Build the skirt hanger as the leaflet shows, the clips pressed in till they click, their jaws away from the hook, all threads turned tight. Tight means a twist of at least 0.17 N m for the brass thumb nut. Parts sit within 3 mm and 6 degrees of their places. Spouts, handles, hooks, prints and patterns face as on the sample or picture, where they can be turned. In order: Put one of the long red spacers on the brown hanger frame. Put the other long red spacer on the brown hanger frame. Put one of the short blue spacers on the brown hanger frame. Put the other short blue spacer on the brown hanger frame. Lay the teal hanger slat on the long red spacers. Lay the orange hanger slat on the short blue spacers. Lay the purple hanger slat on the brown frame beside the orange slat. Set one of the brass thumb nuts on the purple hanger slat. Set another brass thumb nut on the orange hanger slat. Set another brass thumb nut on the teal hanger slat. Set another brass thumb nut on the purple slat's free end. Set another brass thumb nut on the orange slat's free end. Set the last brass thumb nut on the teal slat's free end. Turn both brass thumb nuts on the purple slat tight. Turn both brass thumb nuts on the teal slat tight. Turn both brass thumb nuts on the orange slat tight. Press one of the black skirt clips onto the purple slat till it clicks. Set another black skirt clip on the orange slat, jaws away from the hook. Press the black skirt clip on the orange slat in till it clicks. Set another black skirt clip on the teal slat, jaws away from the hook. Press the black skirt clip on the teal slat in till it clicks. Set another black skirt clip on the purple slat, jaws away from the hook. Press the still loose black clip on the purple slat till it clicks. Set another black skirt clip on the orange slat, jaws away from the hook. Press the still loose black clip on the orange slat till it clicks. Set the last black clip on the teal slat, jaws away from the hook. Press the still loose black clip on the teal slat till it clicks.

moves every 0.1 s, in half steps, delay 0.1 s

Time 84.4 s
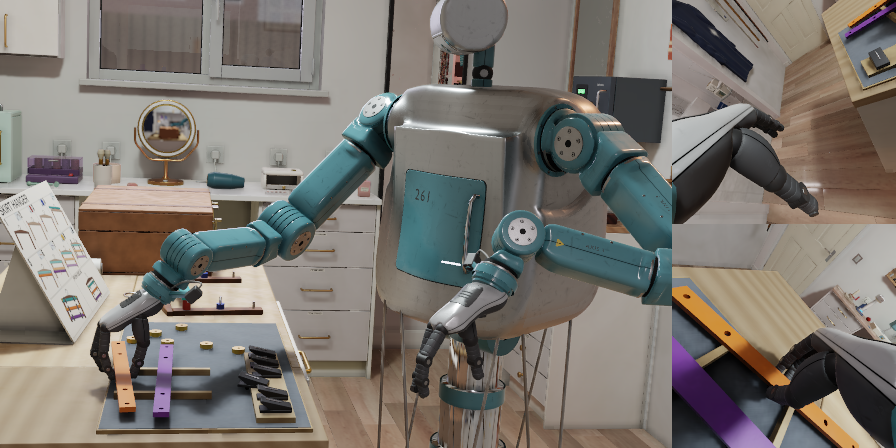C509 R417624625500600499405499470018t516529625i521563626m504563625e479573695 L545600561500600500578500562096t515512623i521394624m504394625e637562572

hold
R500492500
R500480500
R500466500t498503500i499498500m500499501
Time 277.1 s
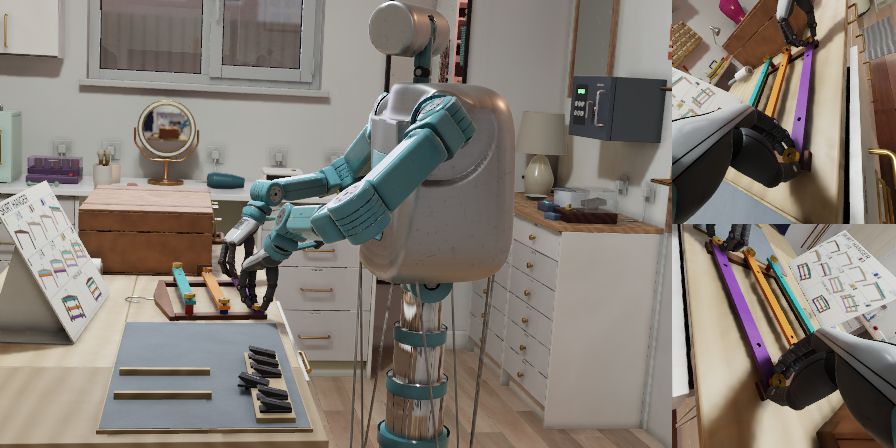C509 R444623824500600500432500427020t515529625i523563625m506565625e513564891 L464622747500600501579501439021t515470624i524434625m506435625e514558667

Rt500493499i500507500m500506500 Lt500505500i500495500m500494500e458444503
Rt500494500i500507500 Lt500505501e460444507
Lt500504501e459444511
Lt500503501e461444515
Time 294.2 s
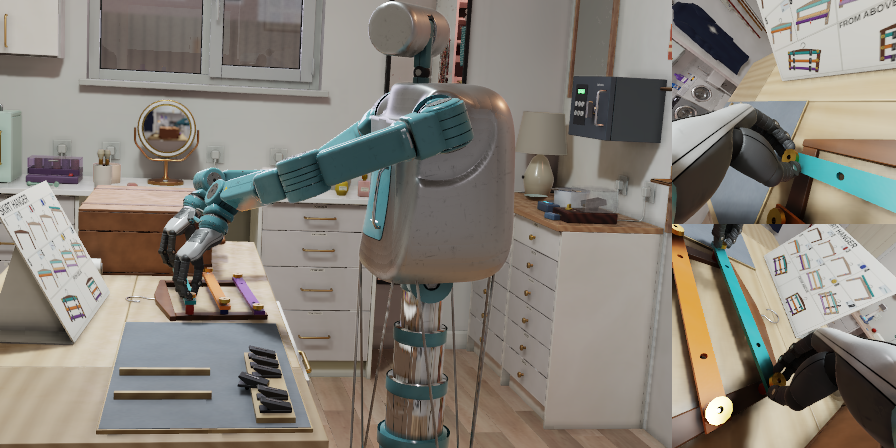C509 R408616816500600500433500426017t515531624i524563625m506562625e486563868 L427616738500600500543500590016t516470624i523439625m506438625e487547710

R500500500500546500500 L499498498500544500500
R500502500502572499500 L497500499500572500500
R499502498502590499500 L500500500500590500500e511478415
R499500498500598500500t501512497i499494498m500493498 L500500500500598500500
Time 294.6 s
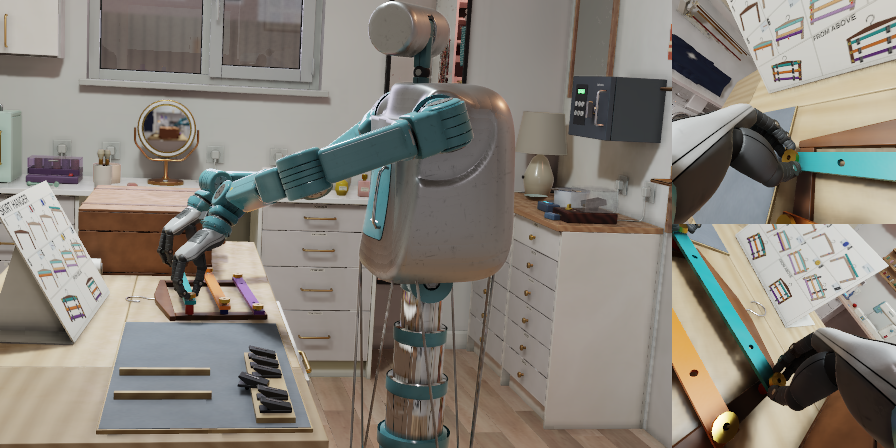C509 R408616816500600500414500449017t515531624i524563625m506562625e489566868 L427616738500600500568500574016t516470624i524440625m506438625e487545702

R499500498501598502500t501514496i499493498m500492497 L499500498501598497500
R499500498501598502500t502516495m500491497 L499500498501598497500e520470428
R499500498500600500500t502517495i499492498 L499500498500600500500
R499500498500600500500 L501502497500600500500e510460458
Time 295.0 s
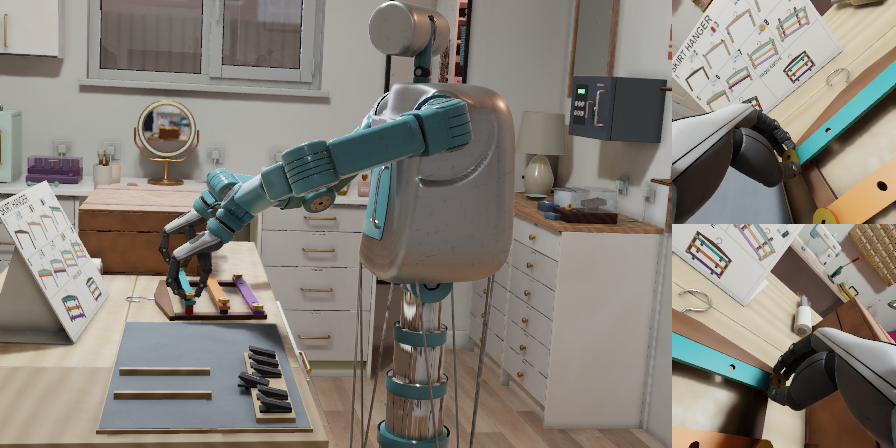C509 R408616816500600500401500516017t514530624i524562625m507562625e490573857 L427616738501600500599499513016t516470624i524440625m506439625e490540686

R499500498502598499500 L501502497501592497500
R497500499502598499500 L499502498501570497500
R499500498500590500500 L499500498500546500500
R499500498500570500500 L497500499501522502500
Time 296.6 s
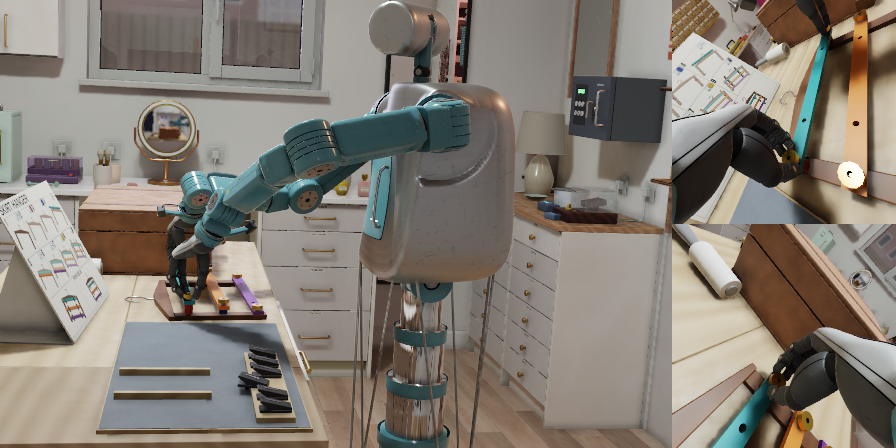C509 R408616815500600500455500590018t516530624i524563625m506563625e482570830 L427616738501600500589500455018t515471624i524440625m506438625e491532680

R500498500500398500500t500498500i500503500m500502500 L497498499501400502500t501502500i500497500m500499500
R503500501498388501500t500496500i500505500m500505500 L498496501501390502500t500504500i500494500m500496500e483534558
R503500501497386499500t500493500i500506500m500507500 L500496500499388503500t500507500i500491500m500493500
R501500502499386498500t500495500 L498498501498390501500t500505500i500493500
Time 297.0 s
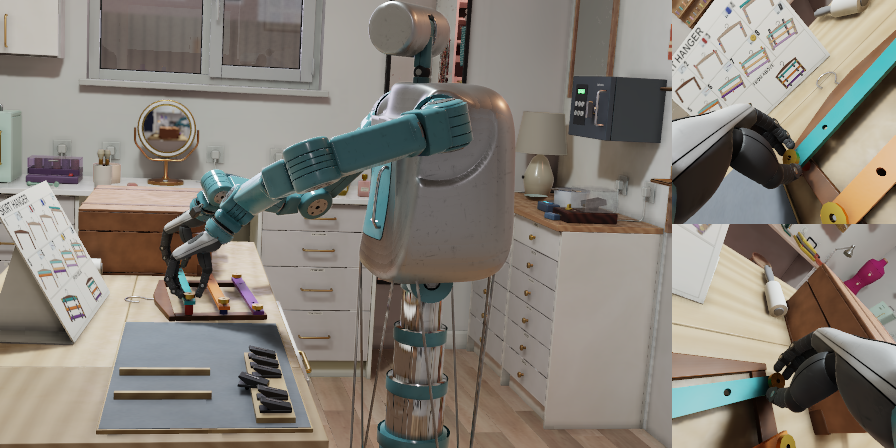C509 R408616815500600501409500541024t515527624i524566625m506566625e489575850 L427616738501600501598499519023t515474624i524436625m506435625e490540686

R498500501500386500500e499460584 L500502500500390500500t500502500e482526599
R498500501498392501500 L501502502500396500500
R499500503497398499500 L501500502498402501500
R497500503497414499500 L503502501499416498500
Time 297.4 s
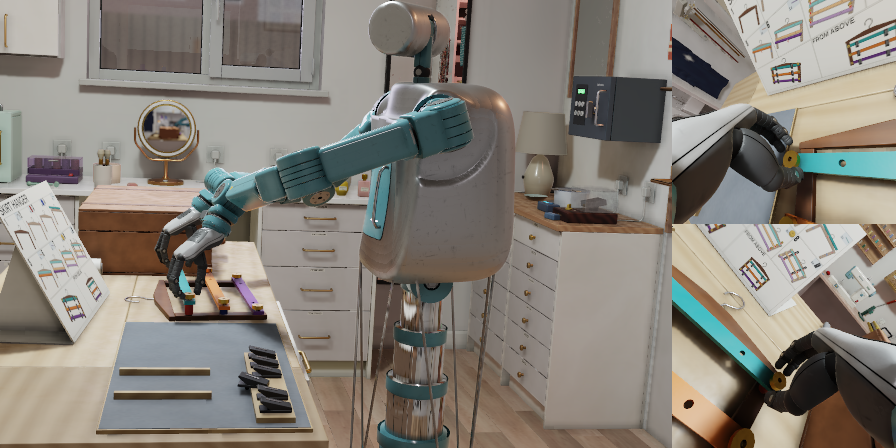C509 R408616815500600502407501463034t515522624i524571625m506571625e489568866 L427615738500600501556500583034t515478624i524429625m506429625e487546705

R496498501498430501500 L502502499500432500500
R498500501498456501500 L502502499500458500500
L502502499500482500500
Rm501500500 L500500500
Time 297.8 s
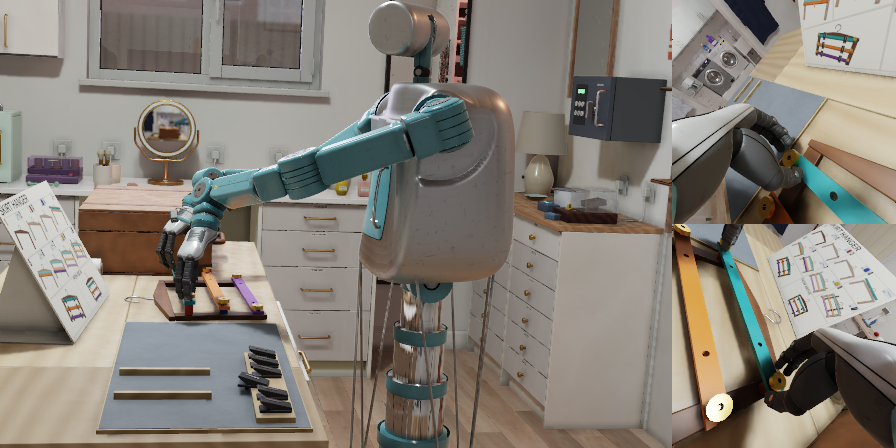C509 R408616815500600501435500424034t515522624i524571625m506572625e485562867 L427616738500600501513499599034t515478624i524429625m506429625e487547722

hold
hold
Rt500503500i499498500m500496500 Lt500496500i500503500m500504500
Rt500509500i499492500m500491500 Lt500490500i500508500m500509500
Rt500501500i500500501m500499500 Lt500499500i500501500m500501500
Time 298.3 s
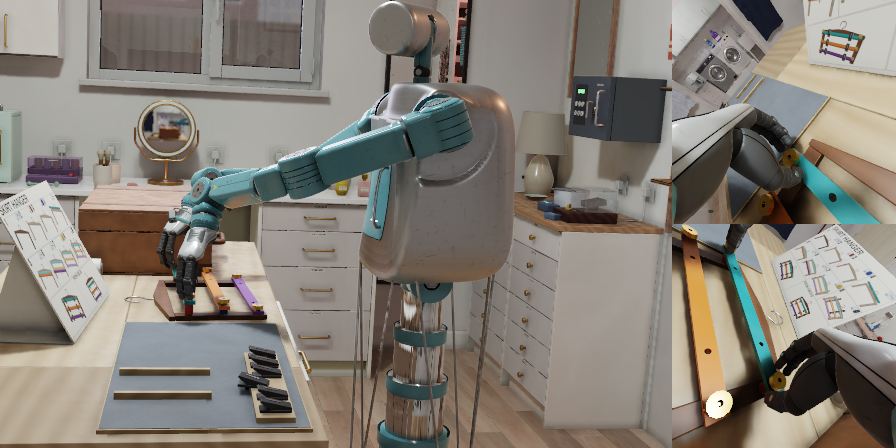C509 R408616815500600500438500422033t515522624i524570625m507571625e485562867 L427616738500600501509499600033t515477624i524429625m506429625e487547723

Rt500506499i500498500m500498499 Lt500494499i499502500m500502499
Rt500501500i500498500m500496500 Lt500499500i500502500m500503500
Rt500503500i500495500m500495500 Lt500497500
Rm500496500 Lt500503500i500504500
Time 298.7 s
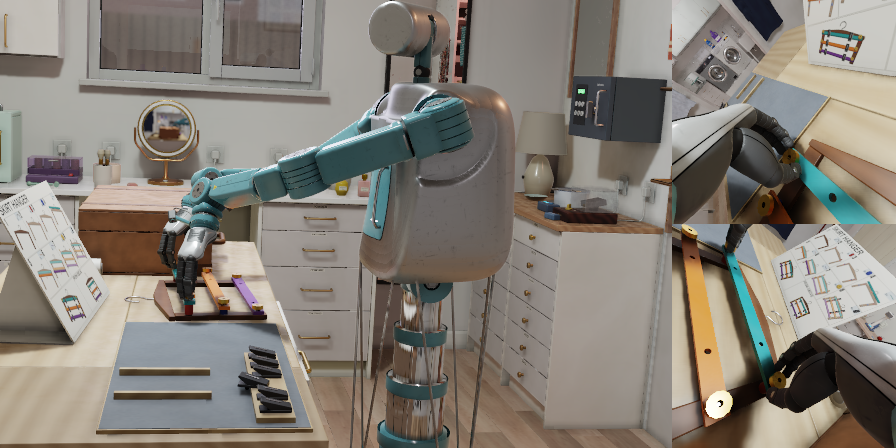C509 R408616815500600500438500422023t515528624i524567625m507566625e485562867 L427616738500600501509499600022t515471624i523434625m506434625e487547723

R500500500t500503500i500496500m500501499 Lt500503500i500504500m500499500
Rt500502500i500499500m500498499 Li500504500
Rt501508498i499496499m499494498 Lt500493499i500501500m500503499
Rt501511497i499495498m499492498 Lt501486497i499503498m500507497
Lt501482496i499506498m500509497
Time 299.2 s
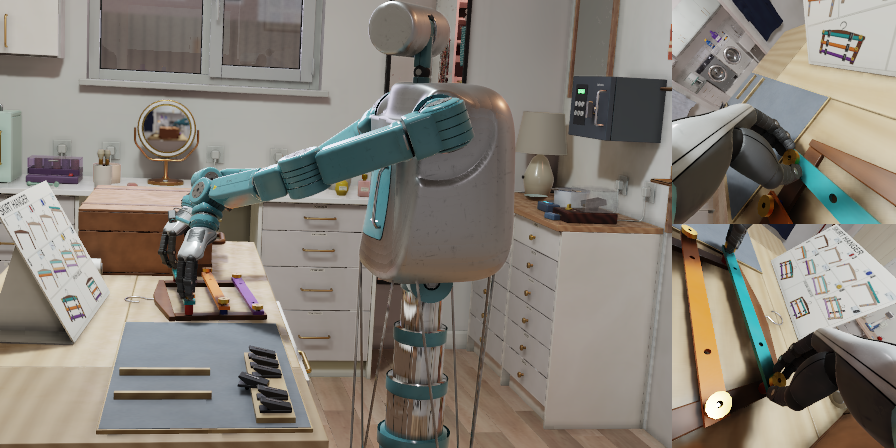C509 R408616815500600500438500422019t515530624i524563626m507564625e485562867 L427616738500600501509499600021t515473624i524438625m506436625e487547723

R500500500500504500500t500511497i499494498m500493498 L500500500498506501500t501489497i499504498m500506498
R500500500500520500500 L500500500498522501500i499505499
R500500500500542500500 L500500500500542500500t501490497m499507498e495496442
R500500500500568500500e525530499 L500500500502566499500t500489497
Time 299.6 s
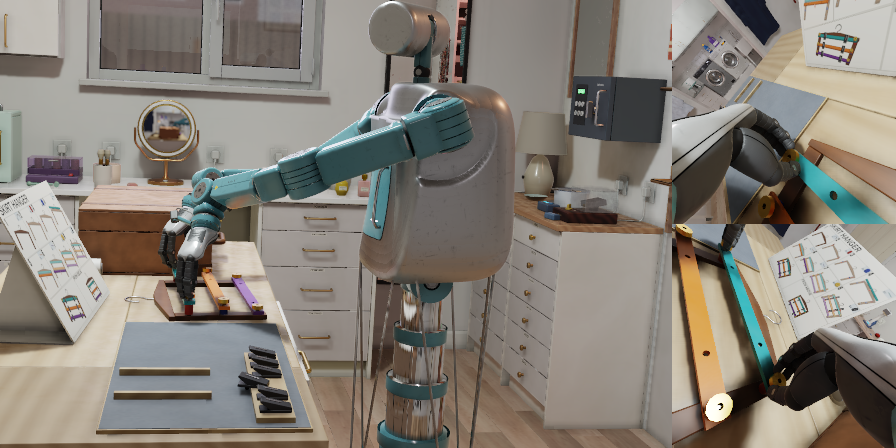C509 R408616815500600500434500425017t515530624i523562625m506563625e485563867 L427616738500600500515500599017t516469624i524438625m507437625e487548721

R501500502500588500500 L500500500500584500500
R500500500500598500500 L500502500499594498500t500488496i499506498m500507497
R500500500500602500500t502513497m499492497 L500502500499596498500t500486496e510478408
R498500501500604500500t502515495i499494498m499491496 L500502500502598499500t499484495i499507498m500508497
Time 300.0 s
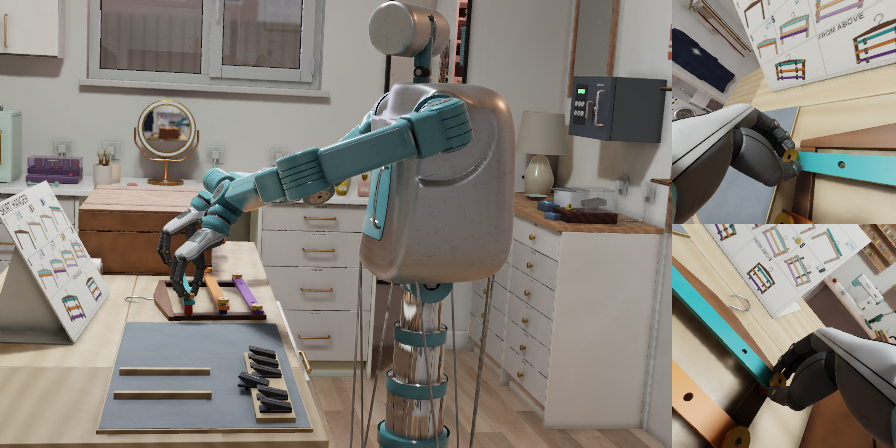C509 R408616815501600500404501473017t514530624i523561625m507563625e490570865 L427616738500600500565500576016t516469624i524438625m506438625e487546703

R498500501501604502500t502517495i499493498m499490496 L500502500502598499500
R498500501501602502500m500490496 L500502500499598498500t499485495e519470431
R498500501501602502500t502516495 L500502500499598498500
R498500501502602499500 L501504502501598497500e512464457
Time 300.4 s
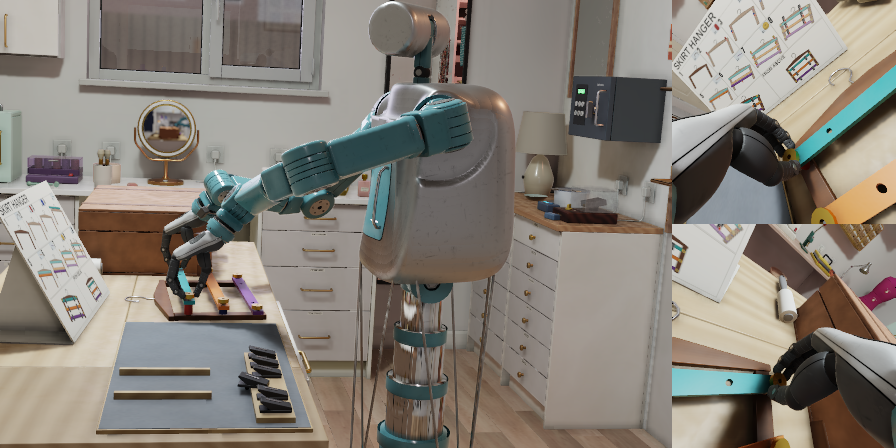C509 R408616815500600500407500536016t515531624i523561625m506563625e489575849 L427616738500600500597500525016t516469624i524438625m506438625e490540686

R498498501502596499500t501511497i499496499m500493498 L503504501501594497500
R499498498500576500500 L500502500502574499500
R499500498500552500500t502513496i499495498m499492497 L500502500500550500500e489466506
R500500500500526500500t502514495i499494498m499490496 L498502501500526500500
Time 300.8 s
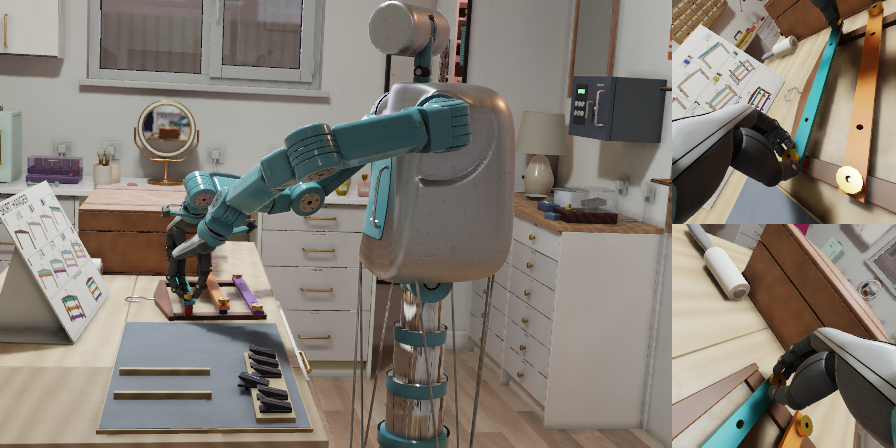C509 R408616815500600500457500590016t515531624i523562625m507563626e482570830 L427616738500600500589500454015t516468623i524438625m505438625e491532680

Rt502516495i499493498
Rt502513496i499494498m500491496
R499500498500500500500t501510497i499495499m500492497
hold
hold
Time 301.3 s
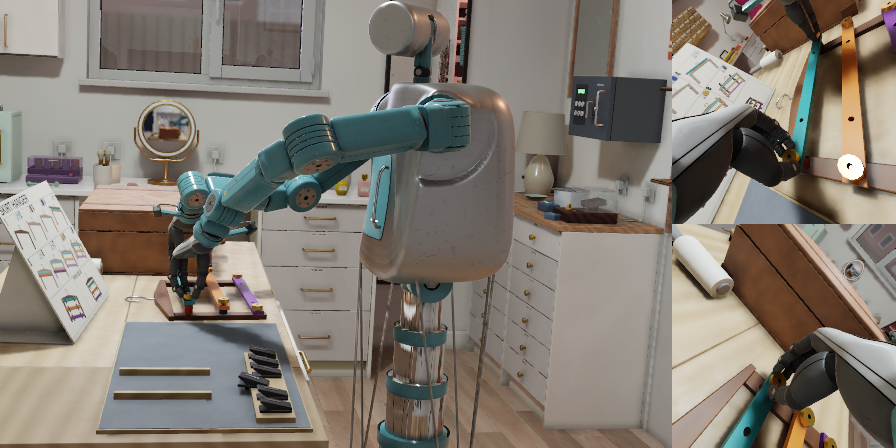C509 R408616815500600500468500595016t515531624i524562625m507563625e481568826 L427616738500600500583500444015t516469624i524439625m505438625e490529681

R501500497500498500500t501512497 Lt499486496i499506498
R502500499500492500500t501506499i500497499m500496499 L500502500500492500500t499493498i499503499m500504498
R500498500500484500500t500499500i500500499m500499500 L500502500500482500500t500501500i500499500m500500501
R500498500500464500500i500501500m500501500 L500502500499462498500m500499500
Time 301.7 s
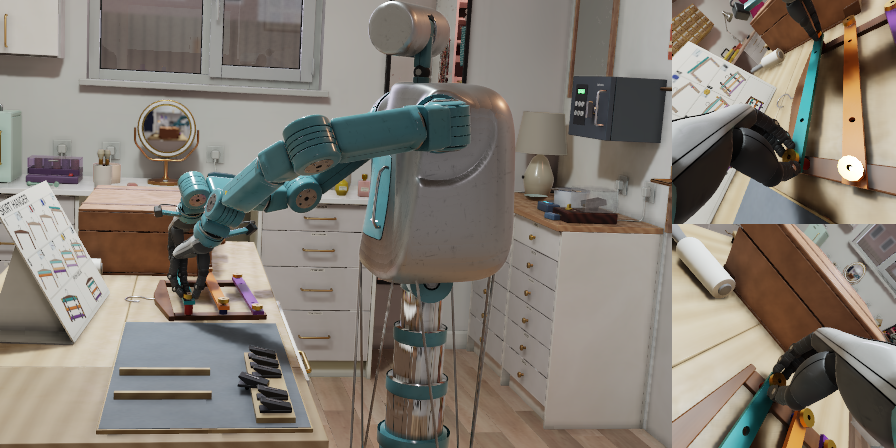C509 R408616815500600500464500593017t515530624i524562625m507563626e481568827 L427616738500600500584500446016t515469624i524438625m505438625e491530681

R499498498500440500500t500499500i500502500m500502500e523528562 L500502500499440498500t500501500i500498500m500498500
R500498500500414500500t499498499i500502500m500503499 L498500501501414502500t501502500i500498500m500498499
R501500502500398500500t499497500i500503500m500503500 L496496500499394503500t501503500i500497500m500497500e491538540
R503500501500388500500t499493500i500507500m500507499 L496494500499386503500t500507500i500493500m500493500
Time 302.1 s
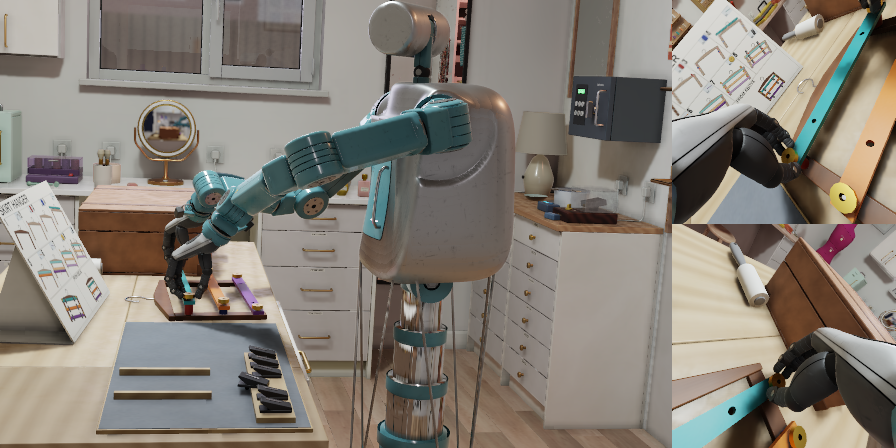C509 R408616815500600501425499566022t515528624i524564625m507566626e485573838 L428616738501600500600499491021t516472624i524436625m505435625e492537681

R501500502497386499500t500495501m500505500 L496496501499384503500t500505500m501494500e477530581
R501500502497386499500 L498500501499384503500
R501500502497388499500 L498498501499386503500m501499500e482526605
R499500503498392501500 L500500500500390500500
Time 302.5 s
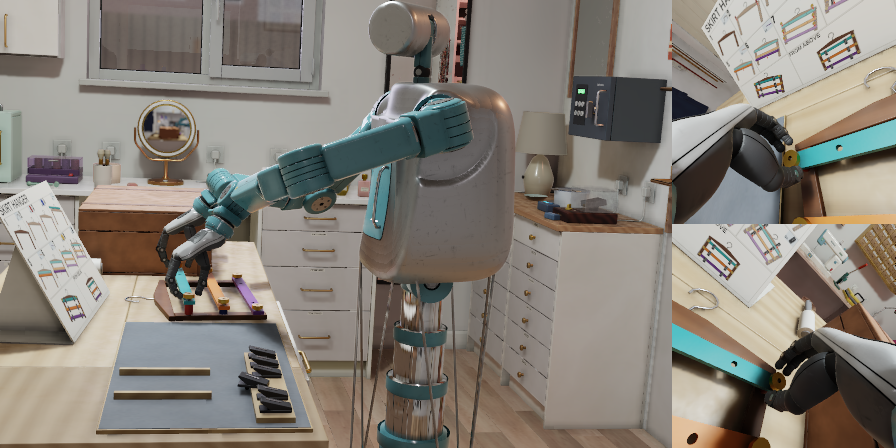C509 R408616815500600501400500501033t515522624i524571625m507571625e491573859 L427616738500600501581500559033t516477624i524429625m506429625e488544696

R497500503498398501500 L500500500500396500500t500501501
R496500501498414501500 L500502500500412500500
R496500501497432499500 L501502502498432501500
R498500501497456499500 L503500501498458501500
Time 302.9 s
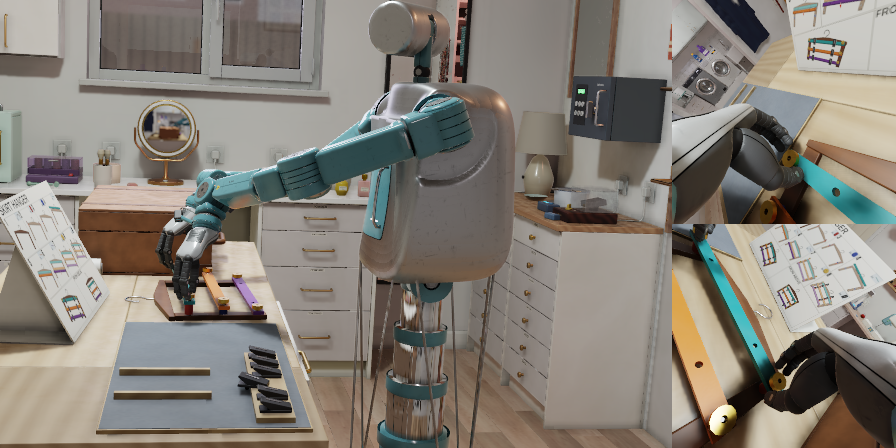C509 R408616815500600501424500435034t515522625i524571625m507571625e488565868 L427616738500600501521499598034t515478624i524429625m507428625e486547718

R500498500500480500500 L502500499498482501500
R500498500
L499500498500500500500
L500500500
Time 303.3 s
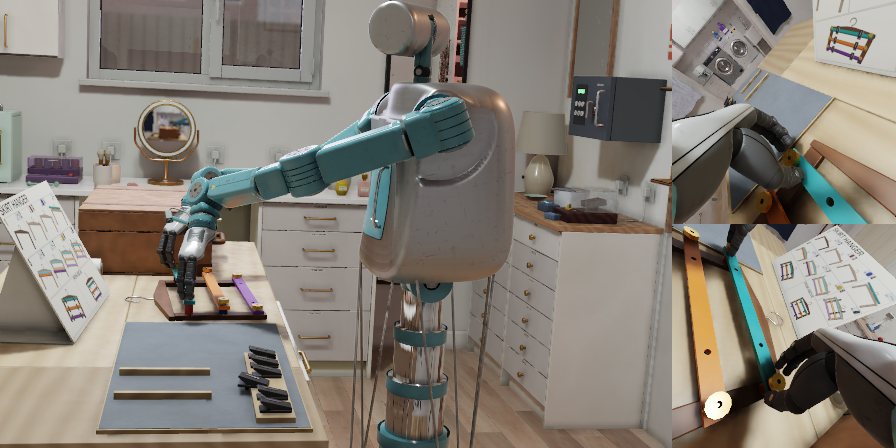C509 R408616815500600500438500421034t515522625i524571625m507571625e485563866 L427616738500600500502500600034t515478625i524429625m507428625e487547727

hold
Rt500503500i500499500m500499500 Lt500498500m500501500
Rt500507500i500493500m500493500 Lt500492500i500506500m500507500
Ri500489500m500489500 Lt500492500i500511500m500511500
Rt500506500i500495500m500494500 Lt500495499i500502500m500502499
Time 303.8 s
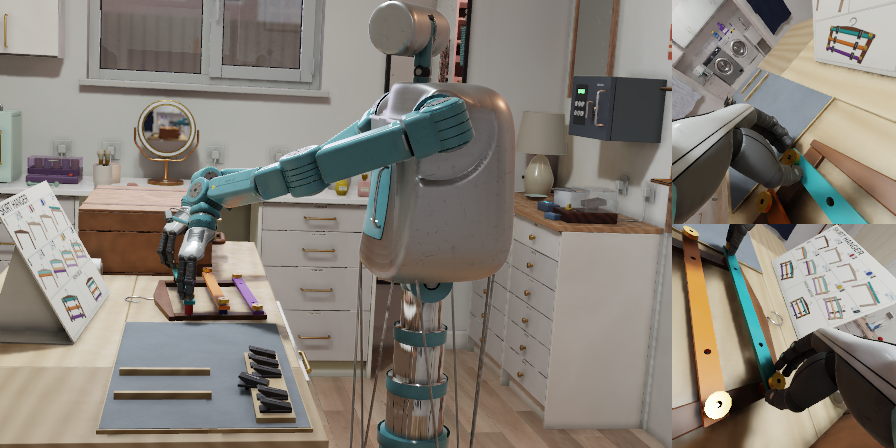C509 R408616815500600500438500421026t515526625i524567625m507568626e485563866 L427616738500600500502500600027t516474625i524432625m507432625e487547727

Rt500505500i500495500m500495500 Lt499500500i499500500m500501500
Rt500501499i500499500m499498499 Li500503500m500501500
Rt501508498i499495499m499494498 Lt500494499i500504500m500504500
Rt501515495i499493497m499491496 Lt501487496i499507498m500507497
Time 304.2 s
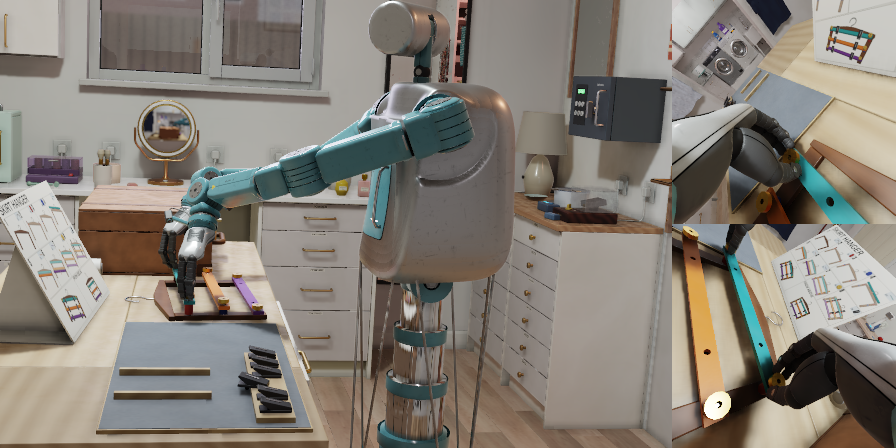C509 R408616815500600500438500421019t515529625i524562626m507564626e485563866 L427616738500600500502500600022t515472625i524435625m507435625e487547727

Rt502518494i498491497m500490496 Lt502481494i499508497m499509496
R500500500500512500500t501516495i499493498 L500500500500512500500
R500500500500532500500t501512497i499494499m500492497 L500500500500532500500i499507498m499509497
R500500500500558500500 L500500500500558500500t501484495e492498417
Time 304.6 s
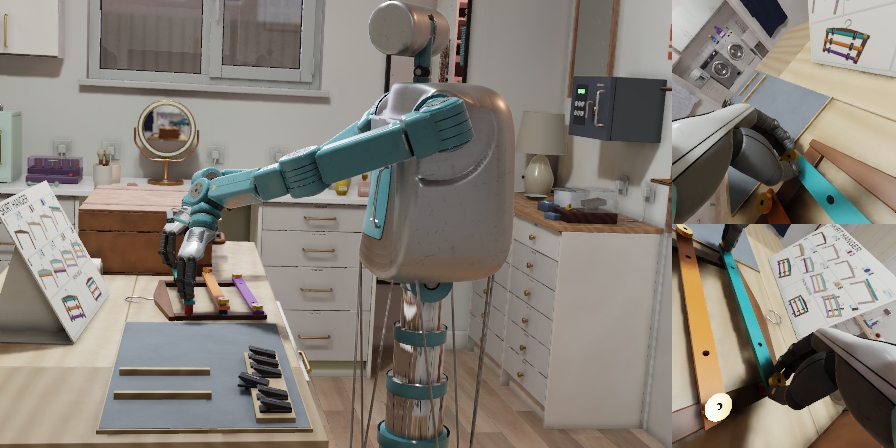C509 R408616815500600500436500423016t515531624i524561625m507563625e485563867 L427616738500600500505500600016t516469624i524439625m506437625e487547726

R500500500500580500500i499494498 L500500500500580500500
R500502500500592500500t501513496 L500500500499592498500t500484495
R500502500500600500500t501515495i498493497m499491496 L502500499499598498500e506480397
R500500500500602500500t502517494i498493497m499490496 L502500499502600499500
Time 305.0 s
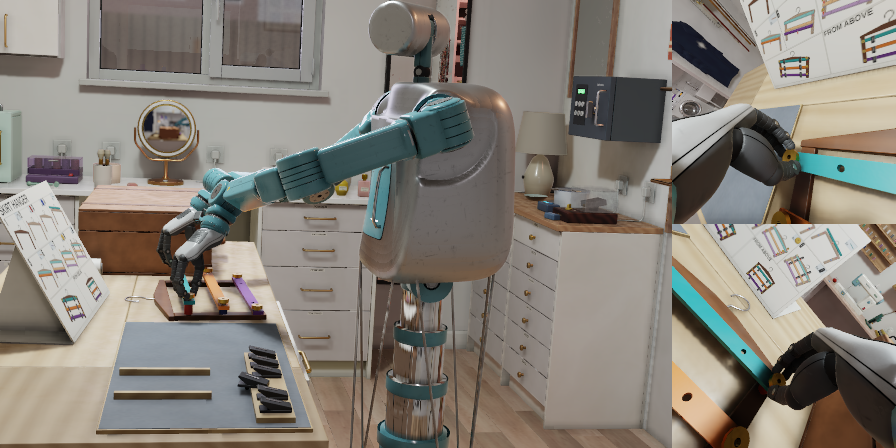C509 R408616815501600500404501473016t515531624i524561625m507563625e489568866 L427616738500600500561500579016t516469624i524439625m506438625e487546707

R500500500501602502500t502517494i498492497 L500500500502602499500
R500500500501602502500 L500502500499602498500e519472420
R500500500500604500500 L500502500499602498500
R497500499500604500500 L500502500501602497500e517464442
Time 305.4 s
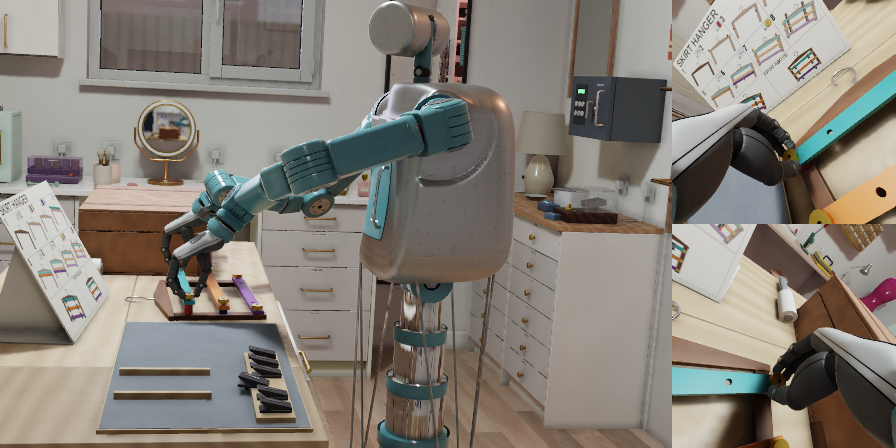C509 R408616815500600500406500535016t515531624i524561625m506563625e489574852 L427616738500600500596500528016t516469624i524439625m506438625e490541689

R497500499502602499500 L502504499501602497500t499484495
R499500498502586499500 L502504499502588499500
R499500498502564499500 L500502500502568499500e490460502
R499500498500540500500 L498502501500540500500
